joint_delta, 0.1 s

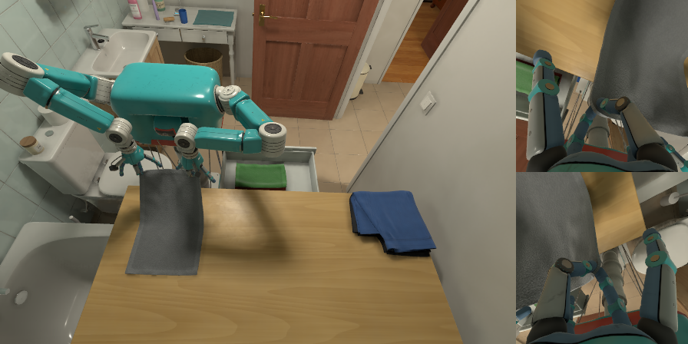R joints 135 42 -114 128 117 -46 -109, 307 -85 1019, 6 3 -100, -94 -34 -6, 0, tips 0 -19 121, 75 0 122, 0 -6 120, -75 0 122. L joints 92 55 -70 132 -81 87 76, 323 140 1028, 6 -3 -100, 94 -34 7, 1, tips 0 -2 119, 85 0 117, 0 -16 120, -81 0 120. Torso joints 448. Base. Camera 884 376 1881, -57 2 -82, -3 100 4

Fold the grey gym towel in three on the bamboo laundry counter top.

R523512509490543474500500t500521487i500500500m500471470 L522507516492533514524499t500483485i501500500m500529479r496500497 T498 B500500500
